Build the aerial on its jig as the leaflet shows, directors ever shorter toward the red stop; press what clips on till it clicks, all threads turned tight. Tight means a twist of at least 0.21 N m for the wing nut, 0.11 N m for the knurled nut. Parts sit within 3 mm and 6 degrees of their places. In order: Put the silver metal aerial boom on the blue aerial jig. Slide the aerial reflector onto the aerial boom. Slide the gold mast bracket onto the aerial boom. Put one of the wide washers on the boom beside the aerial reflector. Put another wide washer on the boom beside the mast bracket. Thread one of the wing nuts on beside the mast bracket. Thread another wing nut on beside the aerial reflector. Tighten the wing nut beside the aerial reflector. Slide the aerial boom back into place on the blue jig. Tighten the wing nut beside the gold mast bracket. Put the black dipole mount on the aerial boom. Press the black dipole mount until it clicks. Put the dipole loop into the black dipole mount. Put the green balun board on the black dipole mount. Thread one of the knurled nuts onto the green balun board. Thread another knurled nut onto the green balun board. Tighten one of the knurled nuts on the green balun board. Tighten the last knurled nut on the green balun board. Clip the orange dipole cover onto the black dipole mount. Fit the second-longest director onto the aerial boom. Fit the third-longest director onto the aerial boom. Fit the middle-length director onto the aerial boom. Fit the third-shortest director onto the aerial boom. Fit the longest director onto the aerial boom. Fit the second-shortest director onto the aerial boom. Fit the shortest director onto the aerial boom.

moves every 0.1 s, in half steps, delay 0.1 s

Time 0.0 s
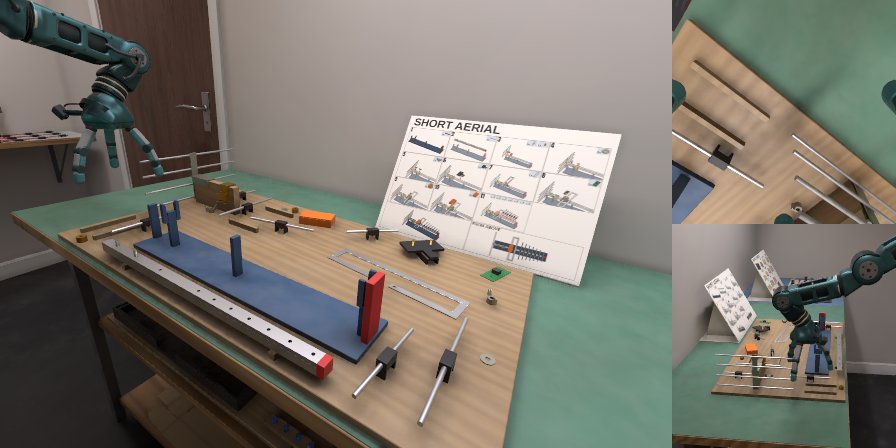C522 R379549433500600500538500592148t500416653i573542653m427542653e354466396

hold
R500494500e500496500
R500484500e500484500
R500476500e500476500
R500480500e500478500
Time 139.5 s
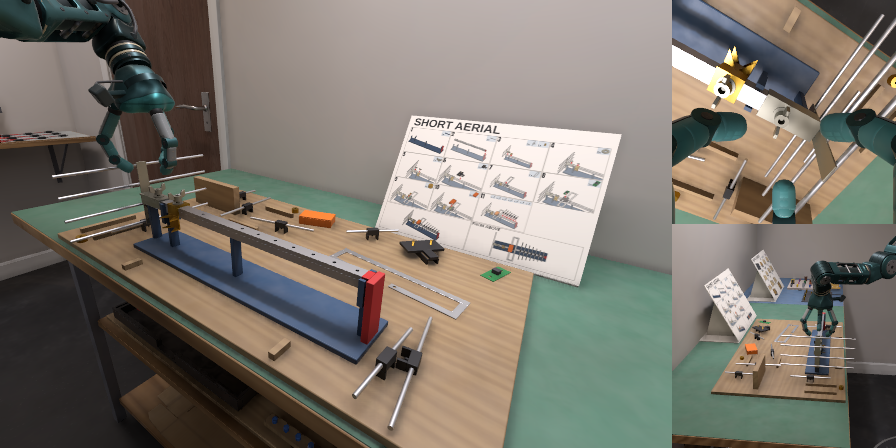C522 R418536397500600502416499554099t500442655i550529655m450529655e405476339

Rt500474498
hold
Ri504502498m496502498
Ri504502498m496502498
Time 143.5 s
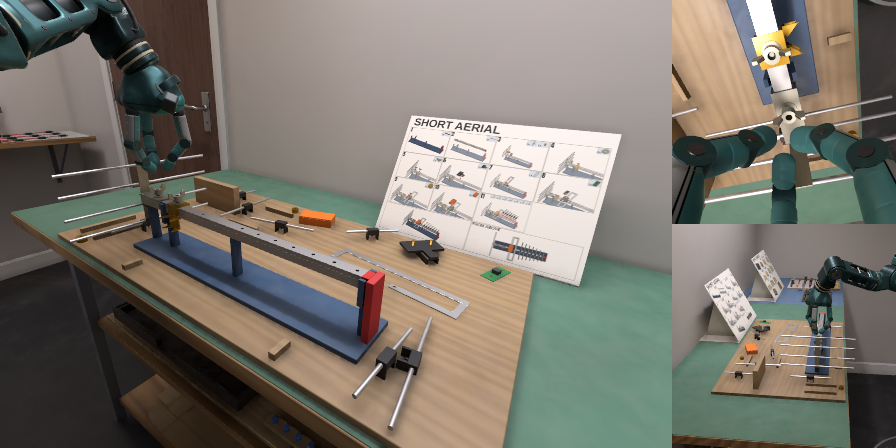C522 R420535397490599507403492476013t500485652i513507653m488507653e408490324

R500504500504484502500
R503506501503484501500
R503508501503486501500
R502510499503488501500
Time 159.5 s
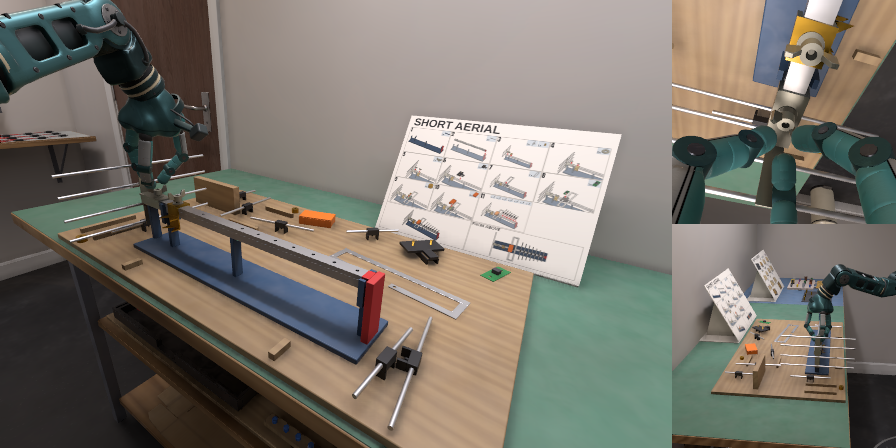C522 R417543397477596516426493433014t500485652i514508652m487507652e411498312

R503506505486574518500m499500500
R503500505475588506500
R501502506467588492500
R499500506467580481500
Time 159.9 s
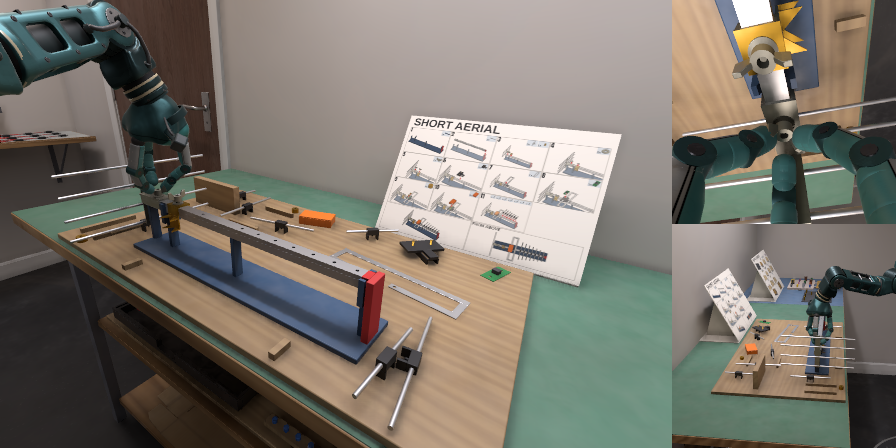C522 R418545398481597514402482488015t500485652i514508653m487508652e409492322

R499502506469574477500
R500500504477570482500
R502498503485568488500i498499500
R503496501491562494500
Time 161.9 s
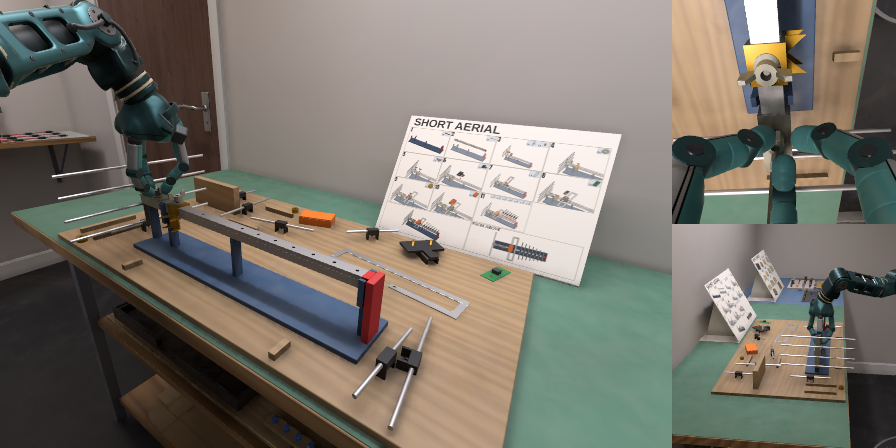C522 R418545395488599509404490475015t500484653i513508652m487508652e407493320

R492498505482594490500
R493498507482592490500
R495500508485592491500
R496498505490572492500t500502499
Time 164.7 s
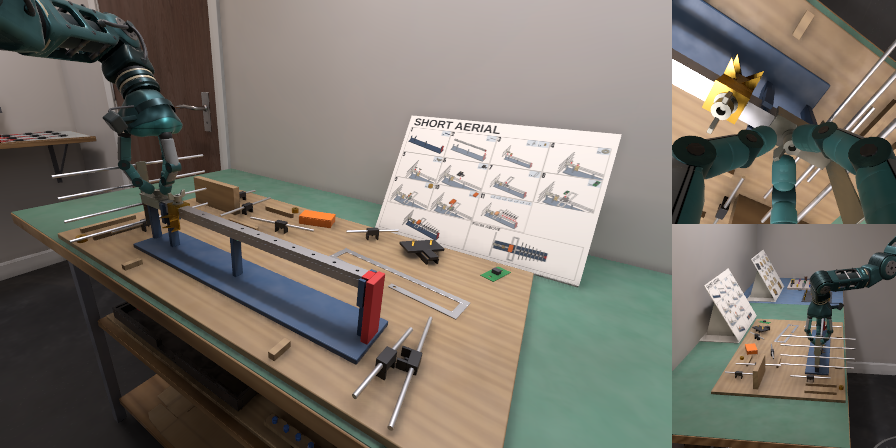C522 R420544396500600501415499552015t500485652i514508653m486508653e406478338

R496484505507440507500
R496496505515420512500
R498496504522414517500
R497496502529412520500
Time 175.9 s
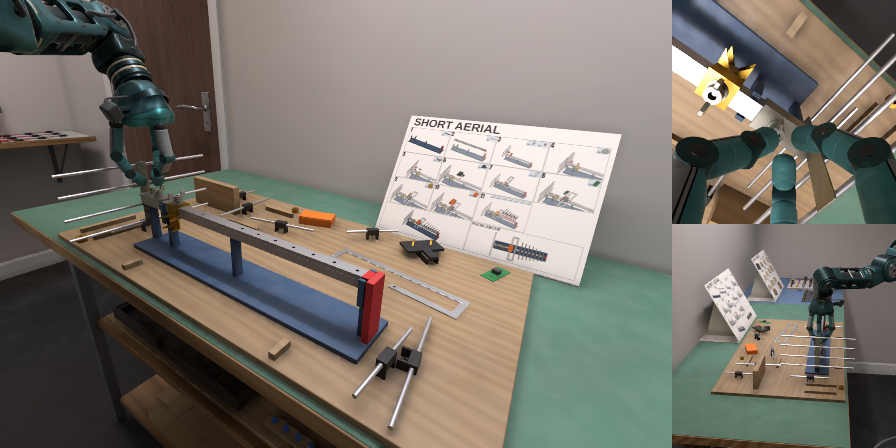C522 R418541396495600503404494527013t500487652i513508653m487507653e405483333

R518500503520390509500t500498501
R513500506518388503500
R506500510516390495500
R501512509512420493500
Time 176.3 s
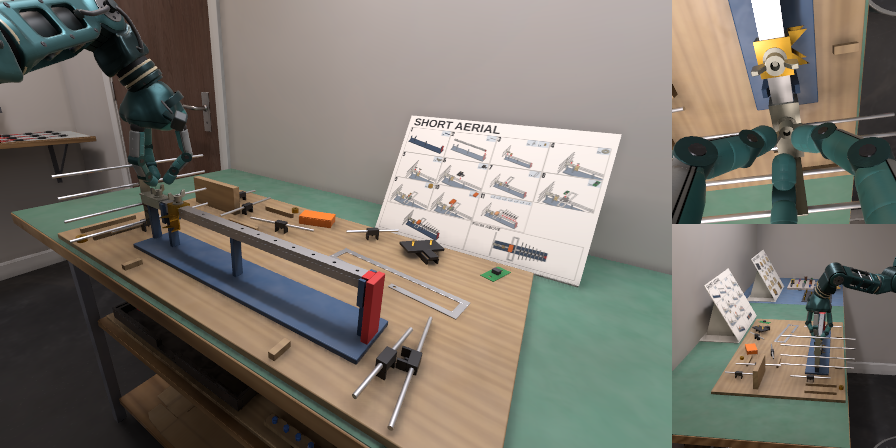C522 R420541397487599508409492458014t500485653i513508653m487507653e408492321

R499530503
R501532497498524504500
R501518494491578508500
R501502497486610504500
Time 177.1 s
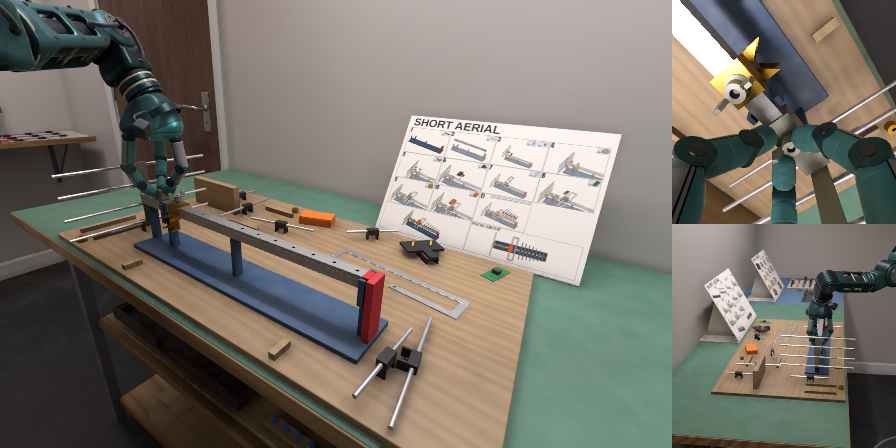C522 R420546396497600503407496537015t500485653i514508653m486508653e406481335

R499474498492536495500
R498468501500486500500i499499499
R496478505506446506500
R496494505512422511500
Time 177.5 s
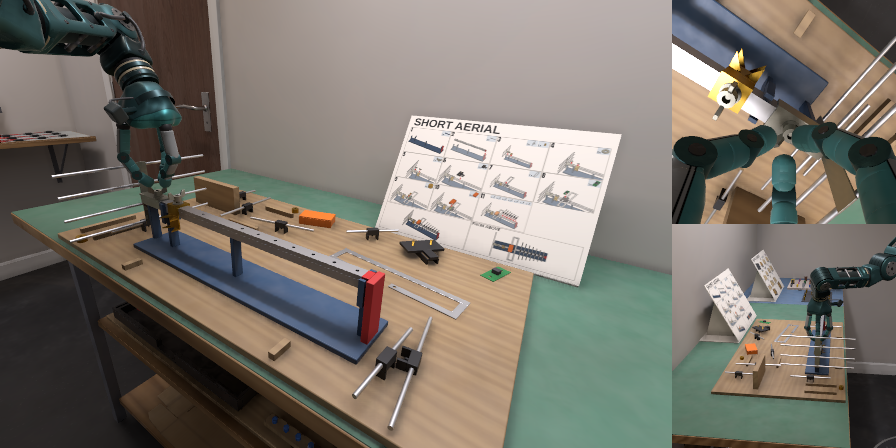C522 R420541396498600502410498543015t500485653i513508652m487508652e406478338

R498498504521414518500
R497498502529414520500
R494498499535414518500
R493498497532414510500
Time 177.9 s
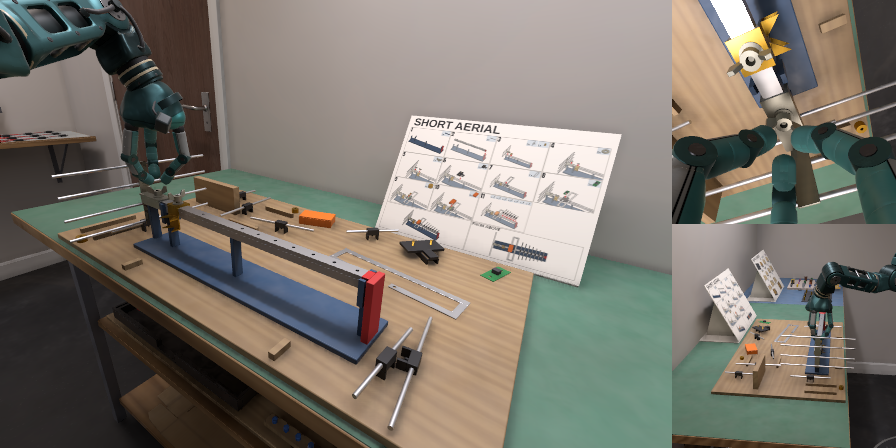C522 R419541398482598512403484482014t500485653i513508652m487508652e408490324

R494498494526416496500
R493506497516432488500
R496526498508464490500
R501534502498504501500
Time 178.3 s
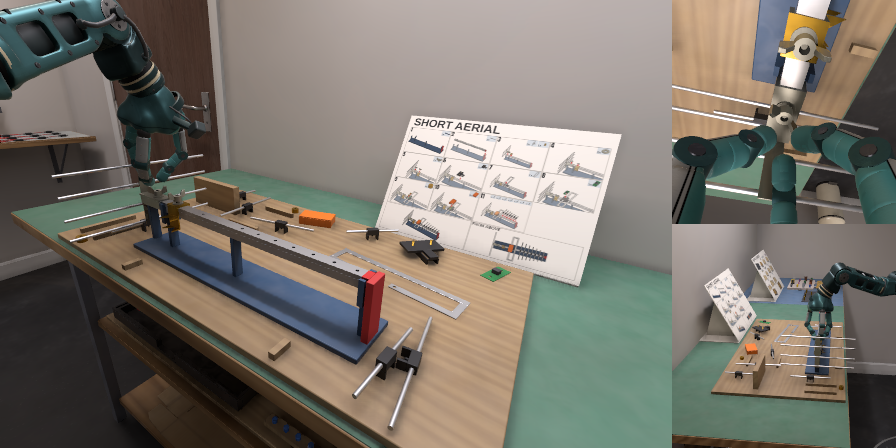C522 R417542397477596515427493433014t500485653i513508652m487508652e411498312

R504522502491548515500
R503504505485578517500
R503502505474588504500
R500502504468586490500
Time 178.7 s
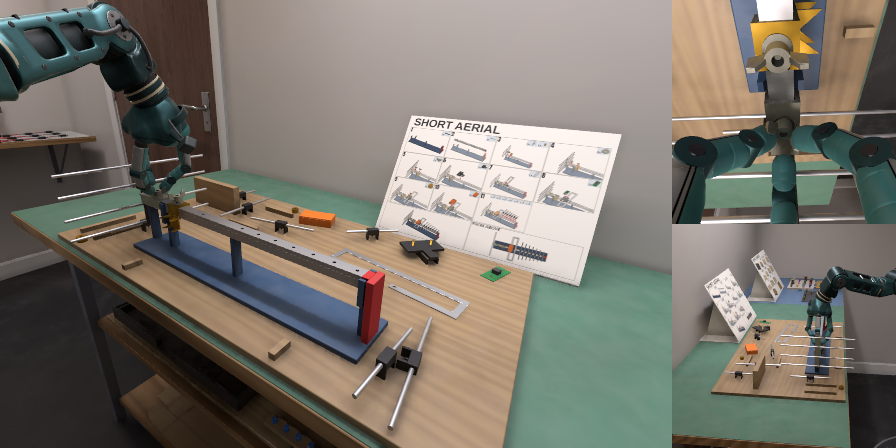C522 R418545398475595517408482465015t500485653i514508652m487508652e410496315

R499502506468578482500
R497502507472570478500i499500500
R499500503477568482500
R501498502485568488500t500501499
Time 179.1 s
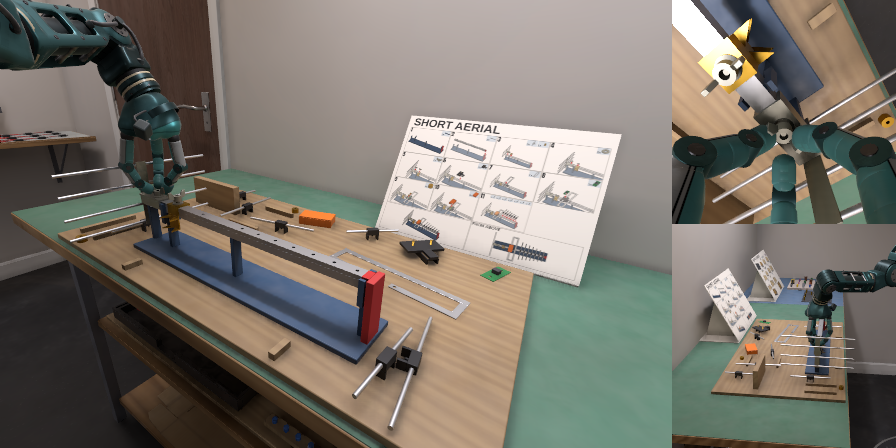C522 R418545398494600505403493522015t500484653i514508652m487508652e406485331

R503496501491562494500i499499500
R502482499495532496500
R499470498499500498500
R497476495505466504500i498499499
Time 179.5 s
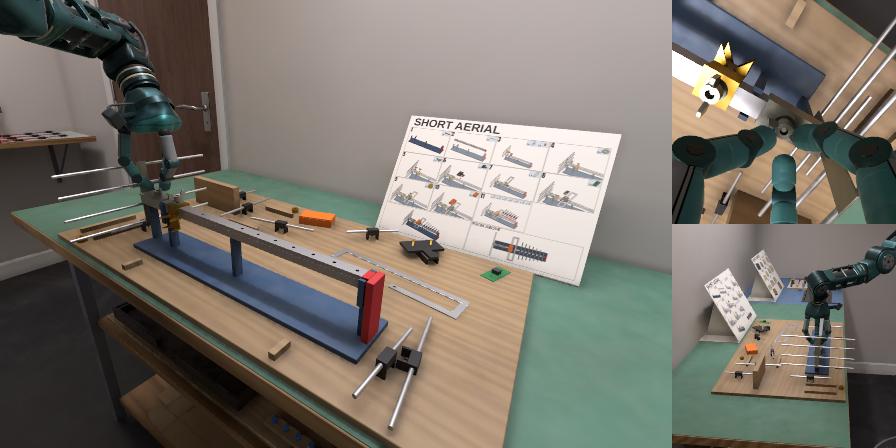C522 R419543399500600501415499552015t500485652i514508653m487508652e405471343

R496490490510444508500
R499498487511434510500
R501500487515422512500
R505500485521404511500
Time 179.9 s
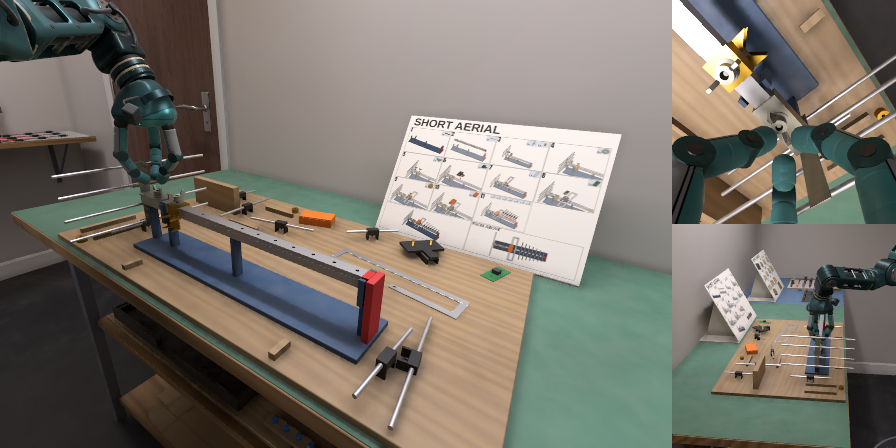C522 R418541397493600506402492515014t500485652i513507652m487508652e405484332

R507502484521390503500
R507500489515386490500
R506510494510410486500
R503528498505454490500
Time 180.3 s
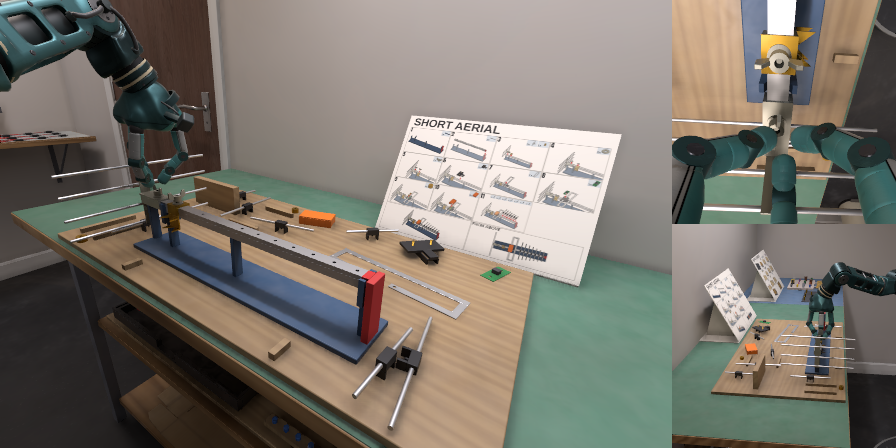C522 R419541395487599508422495437014t500485652i513507652m487508652e409497314

R500532500500506500500
R497520502495552508500
R496506500491582508500
R493500500486592504500t500500501
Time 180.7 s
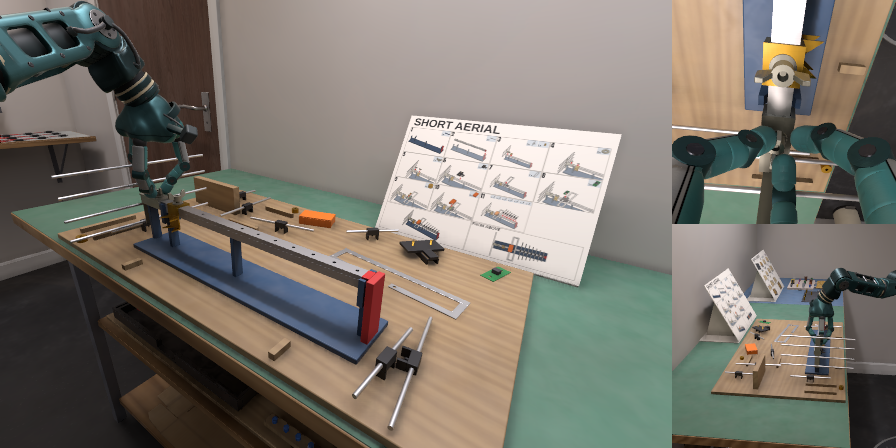C522 R419546395487599509409492460014t500484652i513507652m487508652e408495317

R492498503483592496500
R492498505481592493500
R493500507482592490500
R494500509486590490500t500502499m499500501
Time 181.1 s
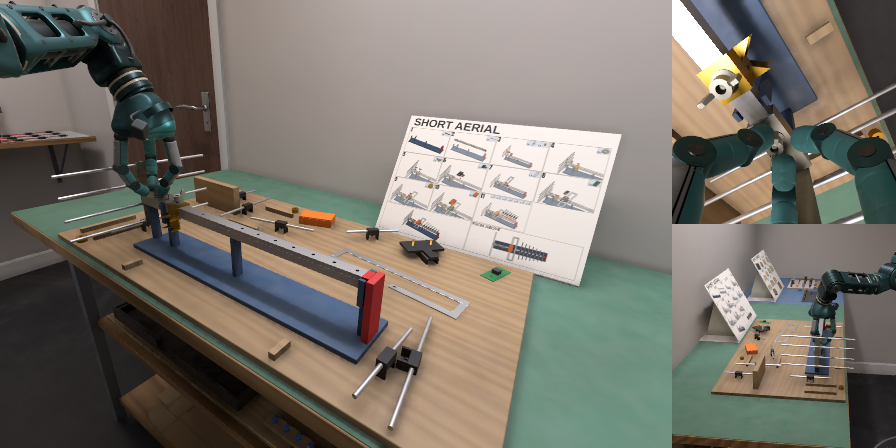C522 R417546395495600503403494526015t500483654i513507652m487507652e405484332

R496498505492572491500
R498498501495538496500
Rt500503498
Rt500503498
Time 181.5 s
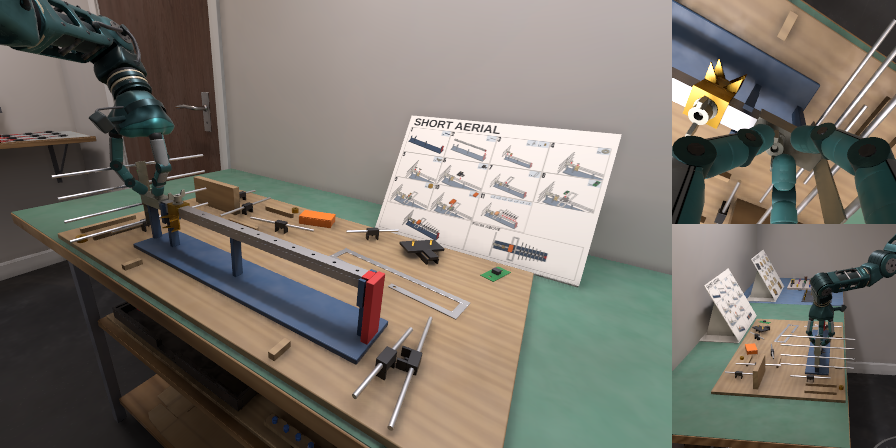C522 R417545396500600500417500556015t500483653i513507652m487508653e404475341

Rt500503498
Rt500503499
hold
R500490500500496500500t500503499
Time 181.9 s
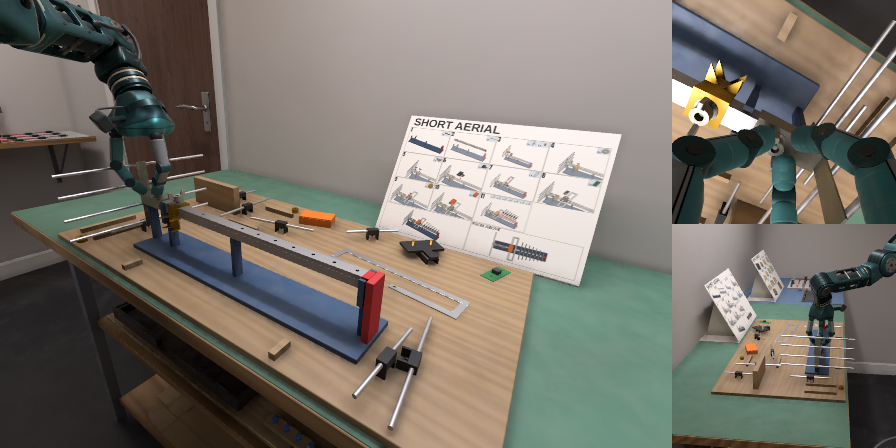C522 R417545396500600500417500555015t500484652i513507652m486508653e404475341

R500474500501490502500
R504472500505462504500
R512486497510426508500t500501500
R517496497516400511500t500499500
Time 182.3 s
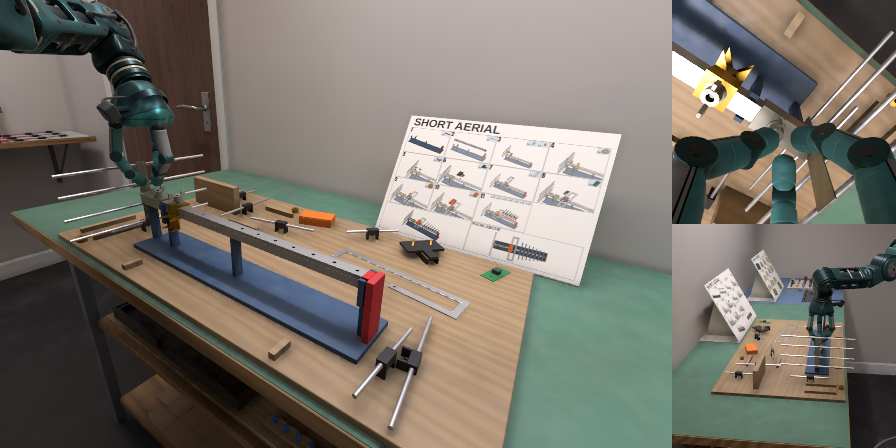C522 R418541396496600503405495530013t500487652i513507652m486508653e405483334

R517498501521390511500t500498501
R515500505519386504500
R508500509517386497500
R503510508512412493500
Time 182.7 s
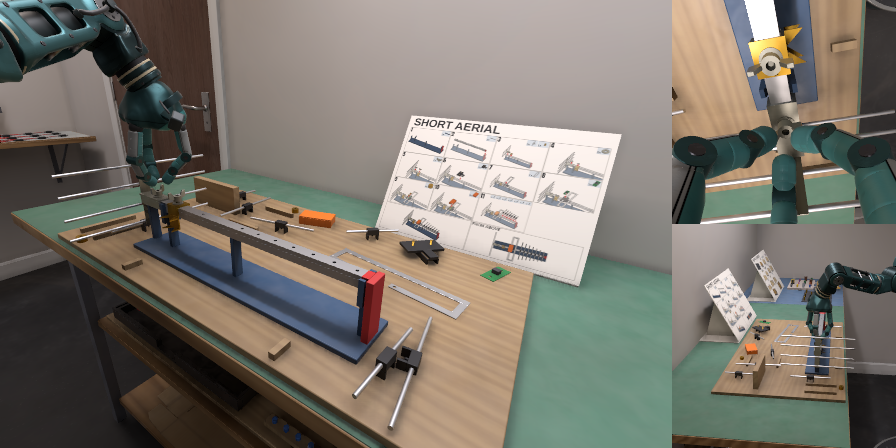C522 R420541397487599508413492452014t500485652i513507652m486508653e409494319

R500528504507456496500
R500532500498512501500
R501520497493570507500
R500504496487606506500
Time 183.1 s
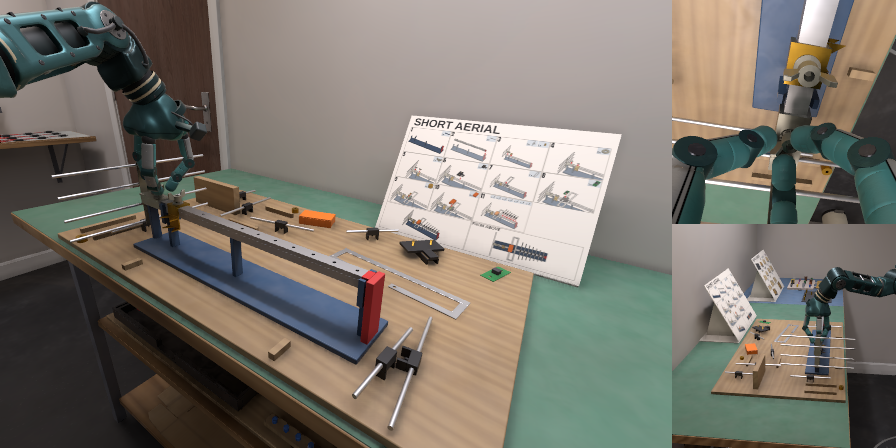C522 R420545397487599508417493445014t500485652i513507652m486508653e409495317

R497502495482618497500i501500500
R495500496479618489500
R495498496481612488500m501499499
R495492496486592490500
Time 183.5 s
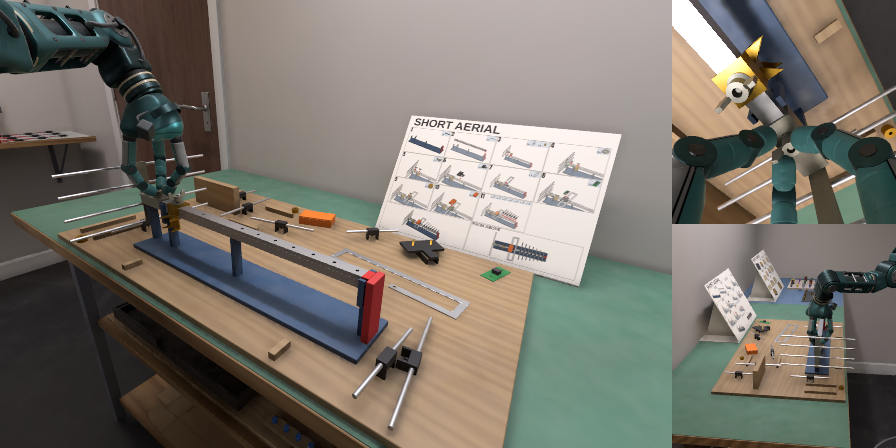C522 R420546396495600504403494524015t500485652i513508652m486508653e407486330

R496478498i501500501
R498468501499496498500m502499499
R499476506503452505500
R496490505509426511500m501500500
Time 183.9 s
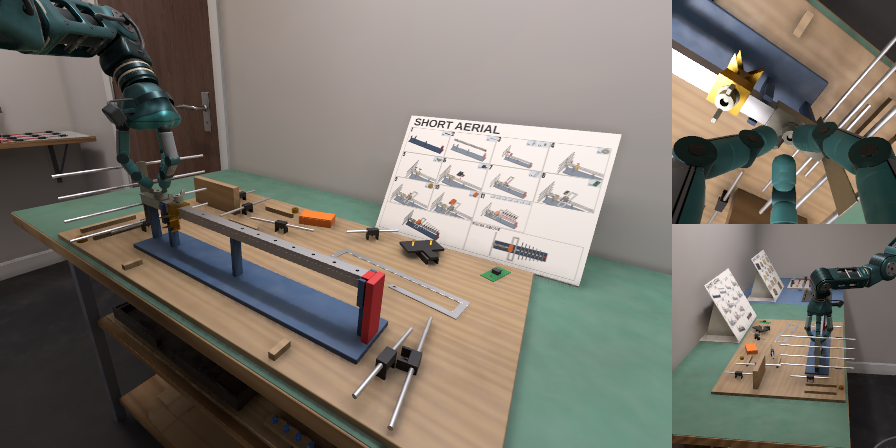C522 R420542396499600502411498545015t500485652i514508653m487508652e406478338

R498498504519416516500
R497498502529414520500
R496498500533412519500
R493496497533414512500
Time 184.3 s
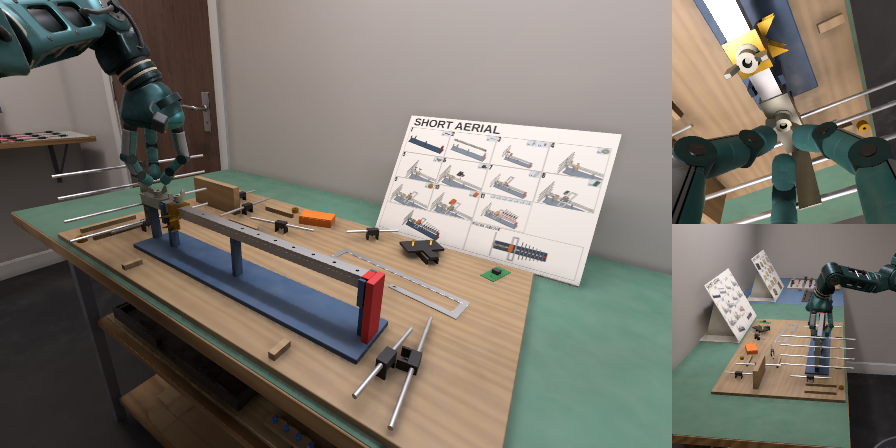C522 R418541397480597513404484477014t500485653i514508653m487507652e409493321

R492498495527416497500
R493504497519426488500
R496522498510456489500
R500534500502496499500
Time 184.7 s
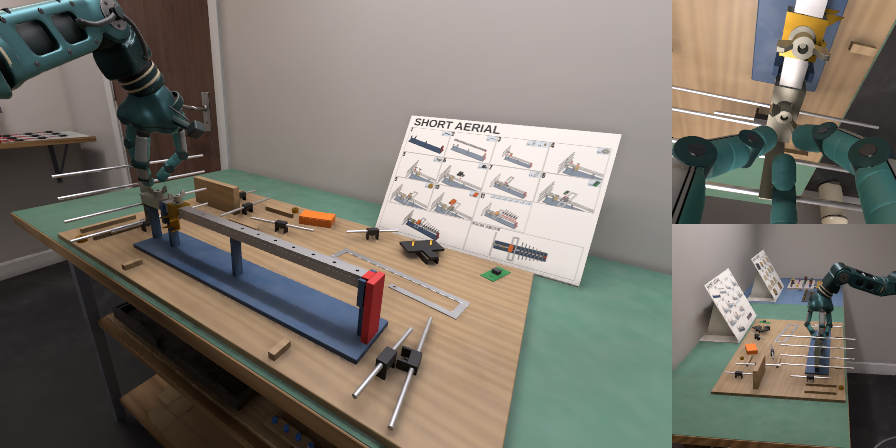C522 R417541397476596516425492434014t500485653i514508653m487507652e410497313

R503526501492540514500
R503508505486572518500
R503502505476588508500m499501500
R501502506467588492500i499499499
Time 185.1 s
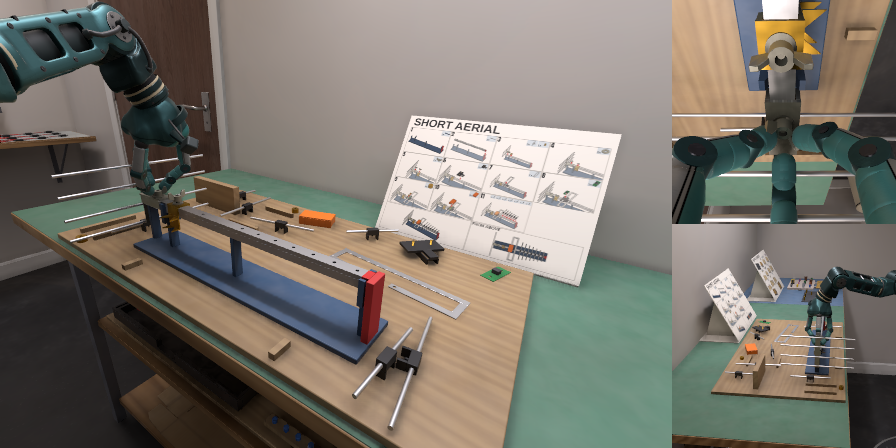C522 R417545398474595517409482462014t500485652i514508653m488507652e411497314

R499502506466580483500
R498502504470572479500t500499500
R499500503476568480500
R501500502484568486500
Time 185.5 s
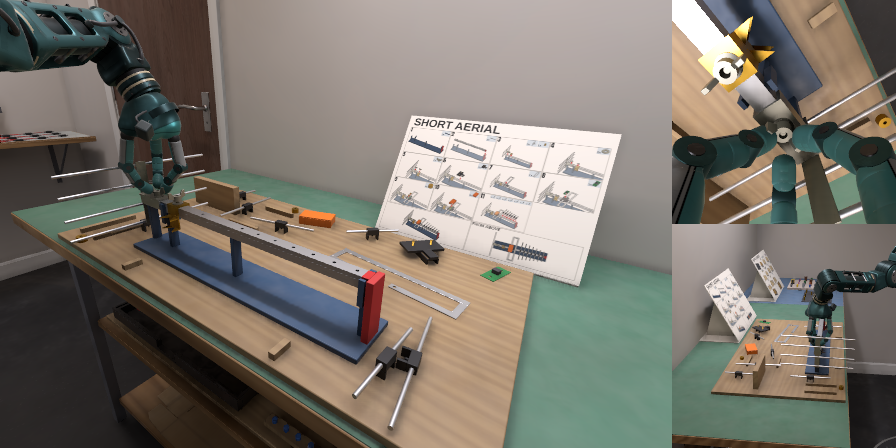C522 R418545398495600504404494526015t500484652i514508653m487508652e405482334

R503500501490566492500
R502486499494540494500i498499499
R502470499496506498500
R498474497502470503500
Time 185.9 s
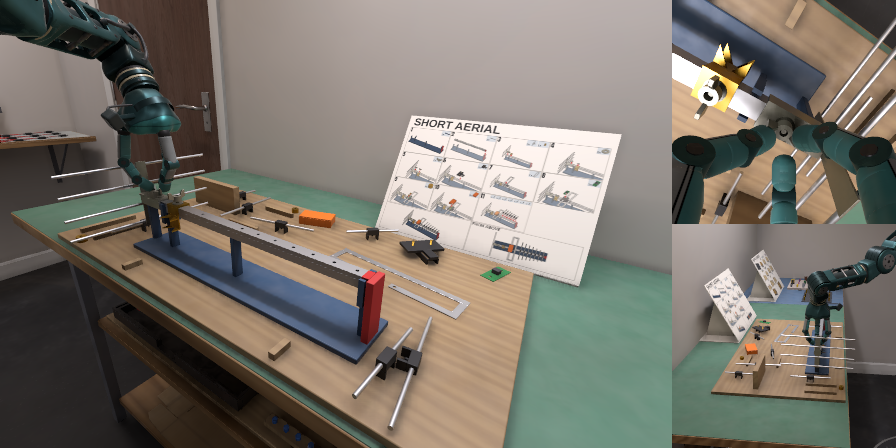C522 R419544399500600501415500553015t500484652i514508652m487508652e405471343

R496488490508446509500
R496498486512436511500i501500500
R500498488515426512500i501500501
R503500486521408511500
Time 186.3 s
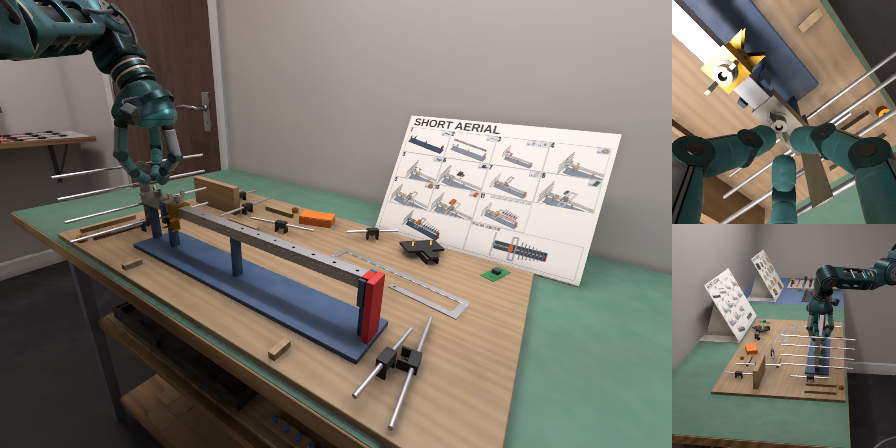C522 R418541397491599506401490511015t500484652i513507652m487508652e406486330

R507502484522392505500
R508502486517386494500
R507506493510402486500
R503524498505444490500
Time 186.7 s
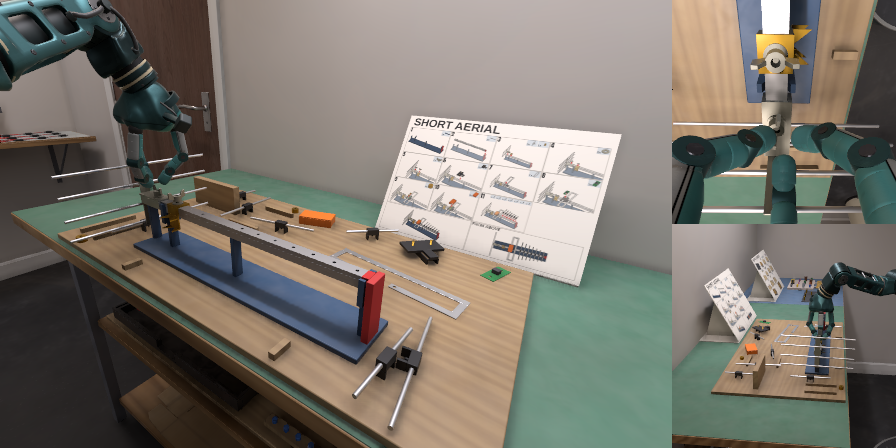C522 R419541394487599508421495439015t500484652i513508653m487508652e409497315

R500534500501496497500
R497524499496546505500
R494506501492576510500
R492498503489590505500t500501500
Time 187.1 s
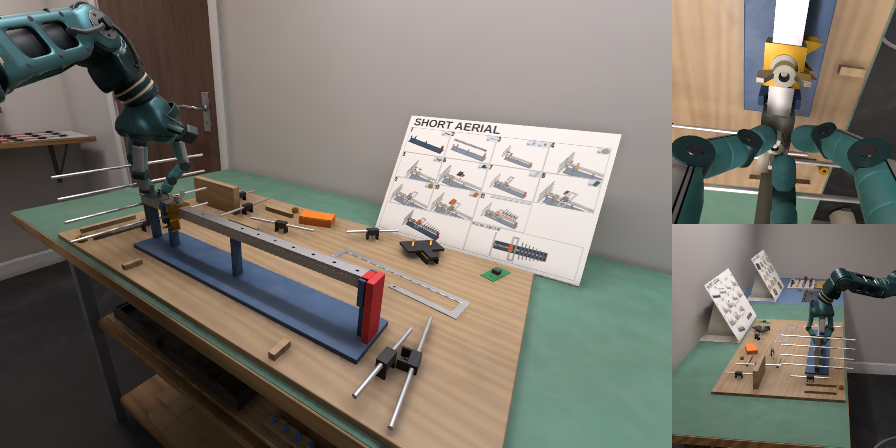C522 R419546394487599509414493450015t500484652i513508653m487508652e408497314

R492498503485592498500
R492500505481594493500
R493500507482592490500
R494498506486590490500t500503499
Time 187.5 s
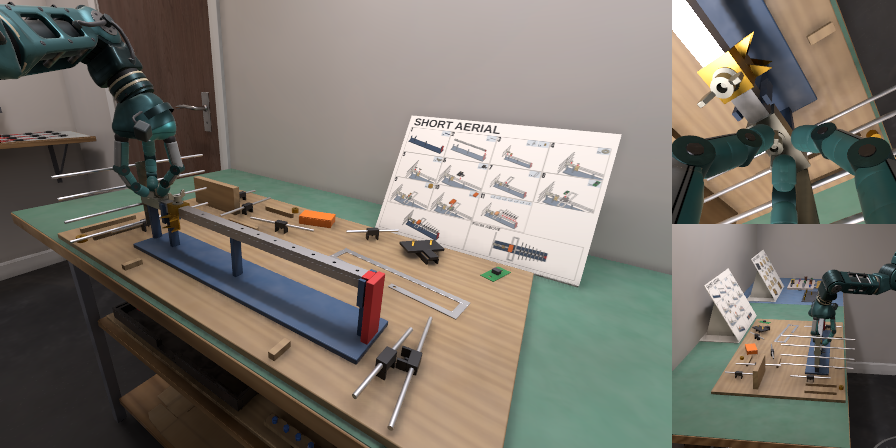C522 R417546395493600505401493514016t500483653i513508653m487508652e406489327

R496498505490578492500
R497498502494546494500m500500501
R500498500t500503499
R500498500498502501500t500503499
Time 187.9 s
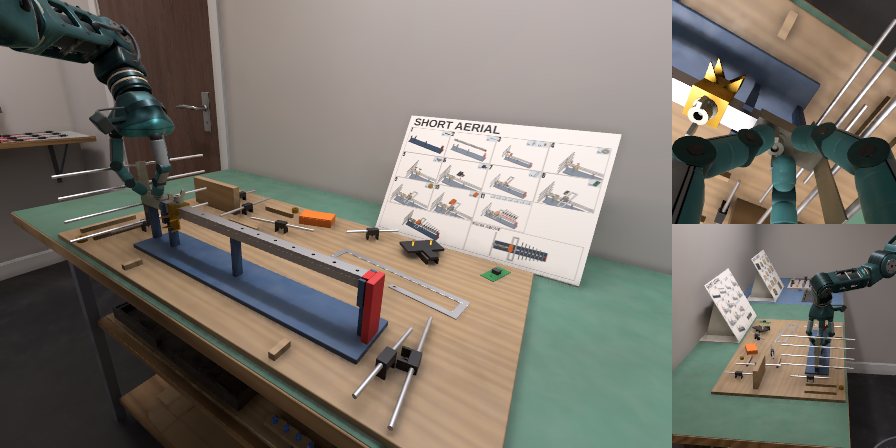C522 R417546396501600501417500556015t500484653i513508653m486508653e404475340

hold
R500500500t500503499m501499500
R500496500500498500500
R500480500500490500500m501499499
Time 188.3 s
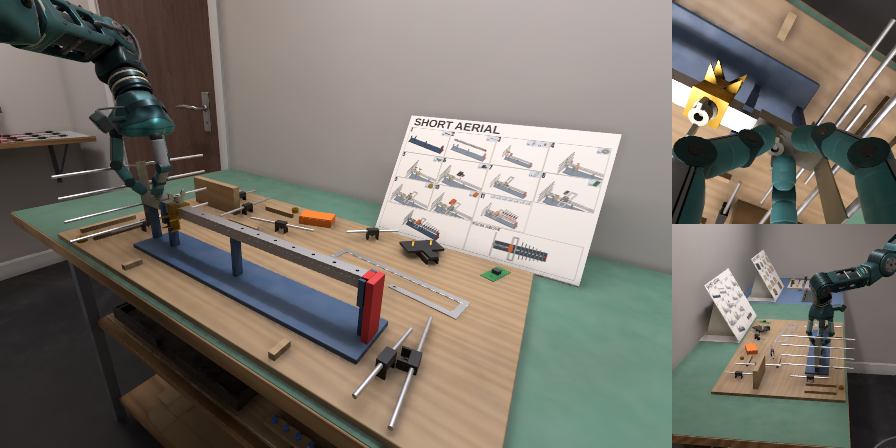C522 R417545396500600500417500556015t500484653i513508653m486508653e404474341

R502470499504474502500
R508478497509440506500
R516494495514410510500t500499500
R518500498516392511500m499500500
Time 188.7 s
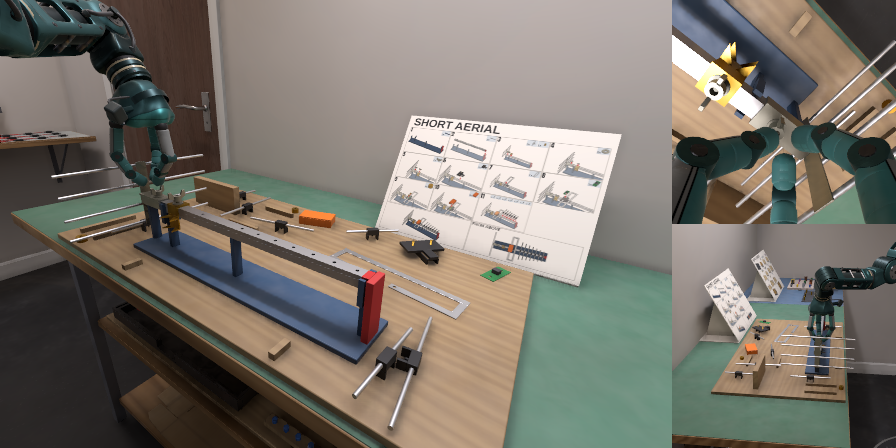C522 R418541396494600504402493519013t500487652i513508653m487507652e405485331

R517500504519388507500t500498500
R510498508519388500500
R504504510515400493500
R500520507510438494500
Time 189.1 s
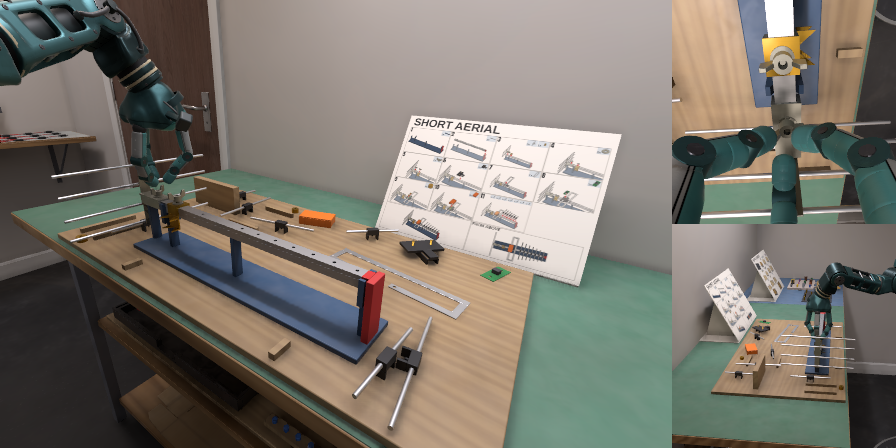C522 R420541397487599508413493451014t500485652i513508653m487508652e408493320

R501532502503488498500
R501526494494548506500
R501510494488592507500
R500502496484614501500
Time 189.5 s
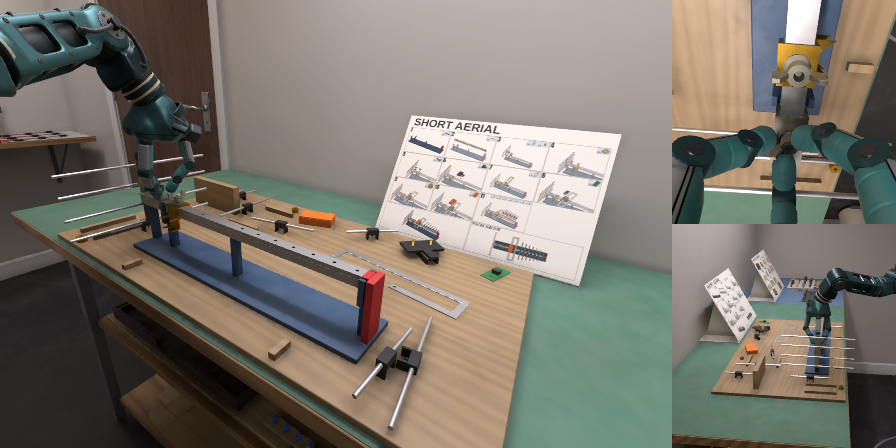C522 R420546397487599508411492456015t500485652i513508653m487508652e409495318

R496500498480618494500
R493498497481614488500
R495496496484606489500
R498484497490566492500m501499500
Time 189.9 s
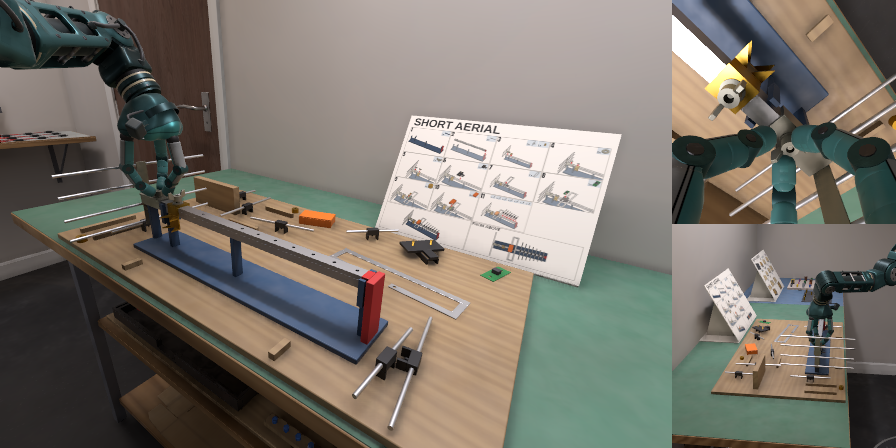C522 R420546396498600503410497543015t500485652i513508653m486508653e406480336

R500470500495518496500
R498472504502468503500
R497484507508434509500
R498496504516418514500
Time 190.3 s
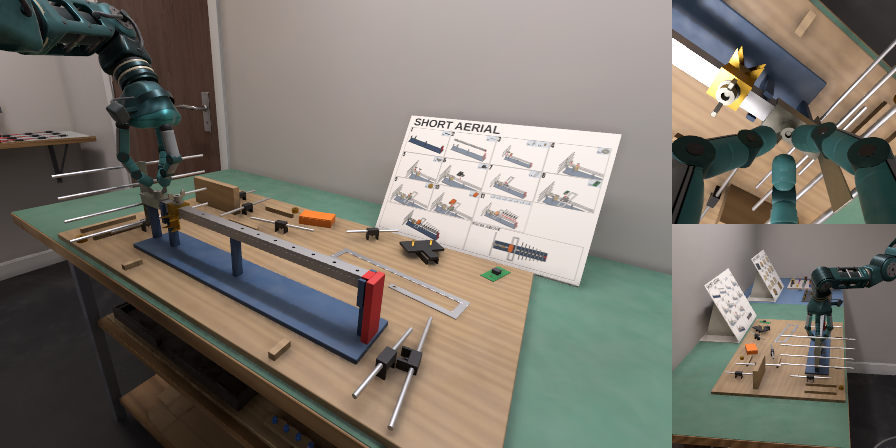C522 R419541397496600503405495531014t500485652i513508653m487508653e406482334

R498498504525414517500
R496498500531414519500
R494496499536414515500
R492498495529414505500
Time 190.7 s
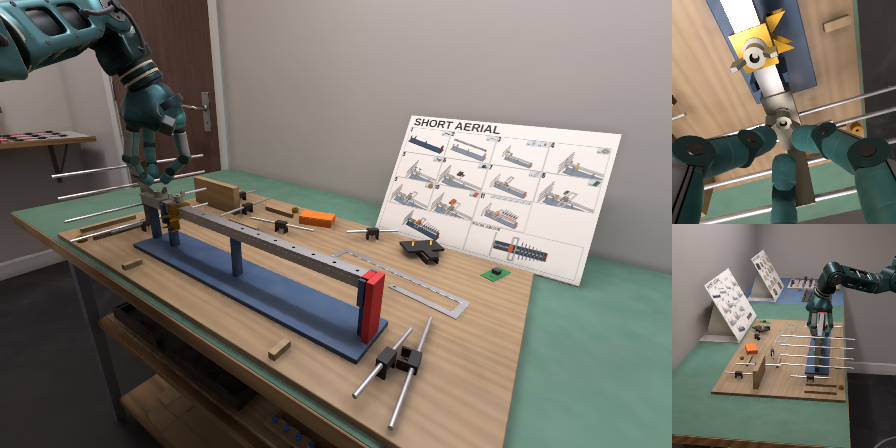C522 R418541397480597513404484476014t500485652i513508653m487507653e409492323

R492500495521418489500
R494514499513444487500
R497532499
R503532501496524509500
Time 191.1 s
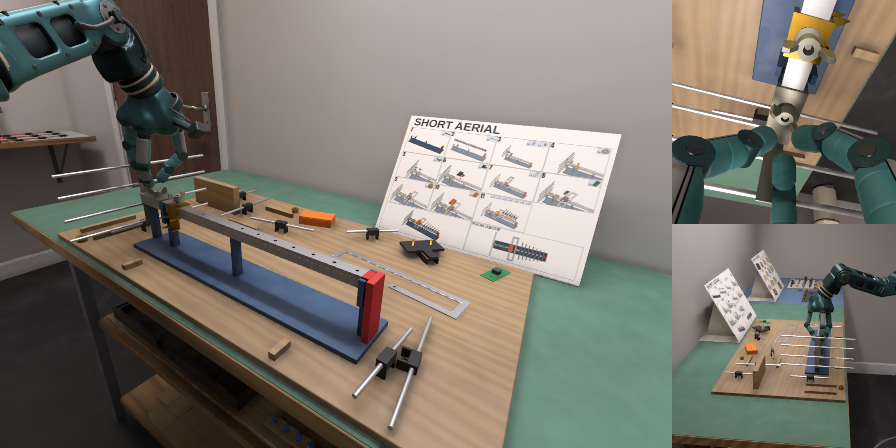C522 R417542397477596516426493433014t500485652i513508653m487507653e410498312

R504514502488562519500
R503502505480584513500
R501502506468590498500m498501500
R500502504465584486500t500500501
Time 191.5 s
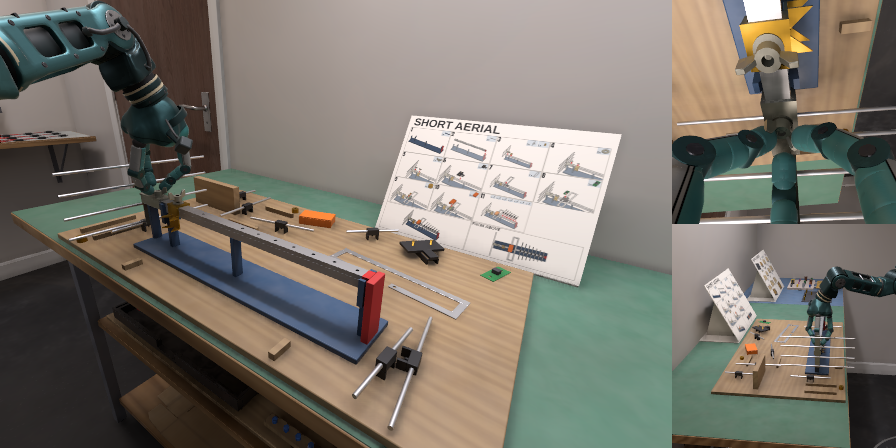C522 R417545398476596517406481471013t500485652i513508653m489507652e410496316

R499502506468574480500m497502501
R498502504472568478500m499501501
R499502503481568484500
R503502501489568490500t500499500
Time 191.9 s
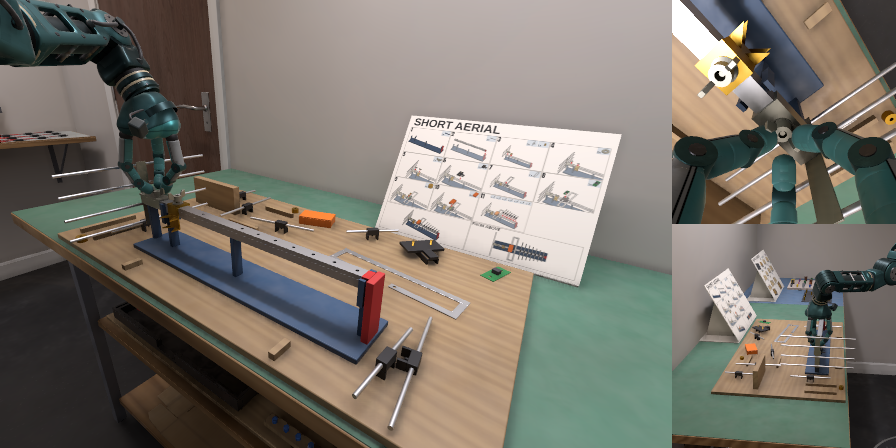C522 R418545399495600504404494527015t500485653i514508653m486508653e406483333

R502494499494552494500
R501476497495520496500i499499499
R498470497500484500500
R496480493507456507500
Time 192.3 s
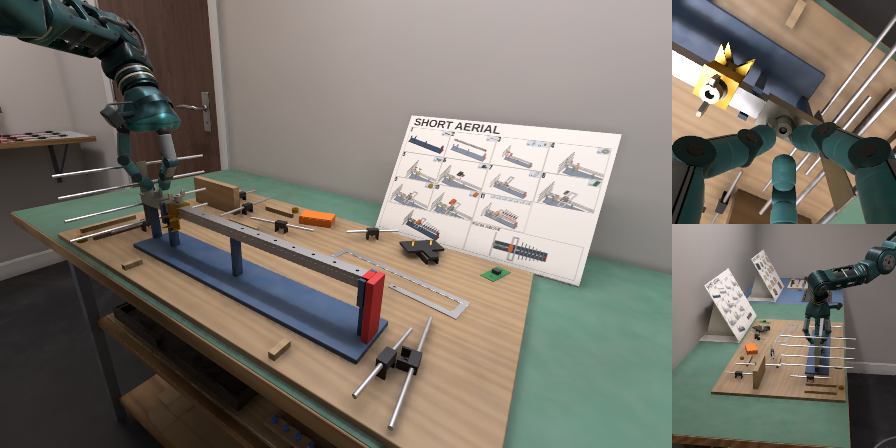C522 R418542399500600501413499549015t500484653i513508652m486508653e405474341

R497494488511440510500
R500498488512430511500
R501500487516414511500t500501500
R505502485522398510500
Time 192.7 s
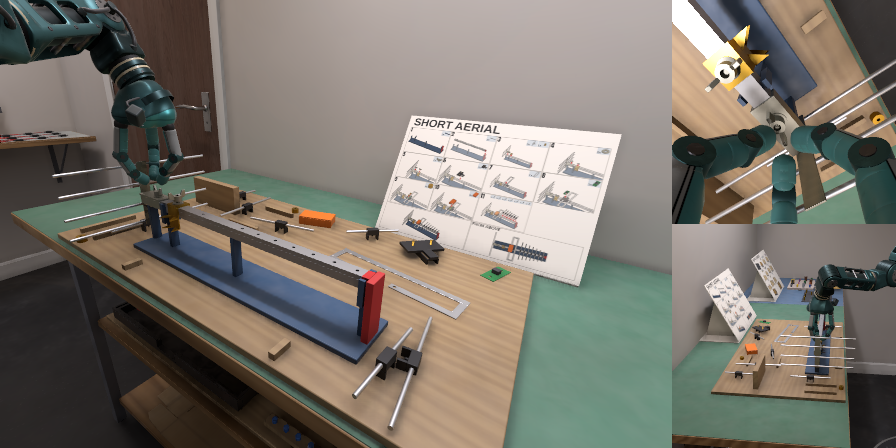C522 R417541397491599506401490509015t500484653i513507652m486508653e405485331

R508502486520388497500
R508502490513390487500
R505516497508426486500
R503532498504474495500
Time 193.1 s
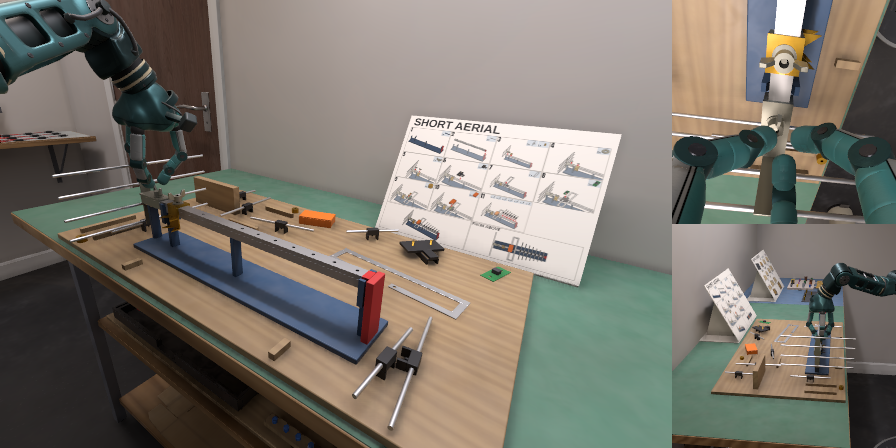C522 R419542394488599508424496435014t500485653i513507652m486508653e409497314

R498528501498528504500
R496514500492566510500
R493502500490586506500
R491500501487592501500
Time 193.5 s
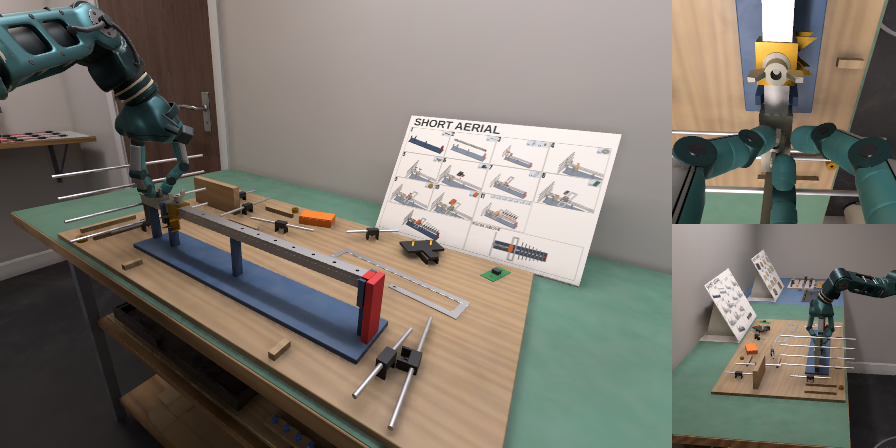C522 R419546395487599509410491458015t500484653i513507652m486508653e408496316

R490500504482592494500m501500499
R492500505480592491500
R492500505482592490500t500502499
R494500506487588491500
